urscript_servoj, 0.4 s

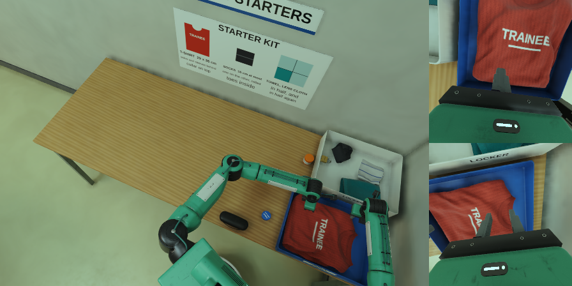R joints 93 26 -97 61 87 -84 10, 781 -228 1014, 13 -8 -99, 42 -90 13, 40. L joints 81 13 -84 75 82 -75 -5, 682 -46 964, 11 -26 -96, -91 -41 0, 0. Torso joints 658. Base. Camera 42 25 2303, 34 34 -88, 74 -67 3
servoj([1.6312, 0.4486, -1.6860, 1.0620, 1.5193, -1.4614, 0.1801]) # right
rq_move(163) # right
servoj([1.4122, 0.2286, -1.4631, 1.3028, 1.4266, -1.3147, -0.0866]) # left
rq_move(255) # left
set_torso([0.658])
set_base([0.000, 0.000, 0.0000])

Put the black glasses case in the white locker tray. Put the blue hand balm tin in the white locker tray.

servoj([1.6323, 0.4506, -1.6860, 1.0662, 1.5193, -1.4623, 0.1829]) # right
servoj([1.4125, 0.2292, -1.4631, 1.3060, 1.4261, -1.3152, -0.0845]) # left
set_base([-0.012, 0.000, 0.0001])
